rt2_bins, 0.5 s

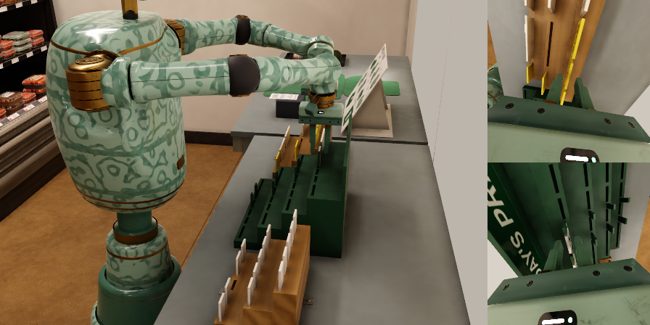R 508 85 202, 0 0 -100, -100 0 0, 24. L 477 410 181, 1 0 -100, 100 0 1, 24. Base. Camera 610 -1361 778, -19 90 -39, 98 20 -1

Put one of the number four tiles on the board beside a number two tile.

0 116 81 151 128 128 128 200 128 128 128 128 128 128 200 128 128 128
